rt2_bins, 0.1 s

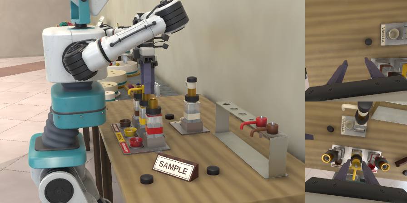R 300 -9 1010, 0 0 -100, 0 -100 0, 47. L 370 259 943, 1 0 -100, 12 -99 0, 69. Base. Camera -25 -1520 1364, 22 94 -25, 97 -23 -3

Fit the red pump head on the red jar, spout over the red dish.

0 129 128 138 128 128 128 162 128 128 128 128 128 128 118 128 128 128
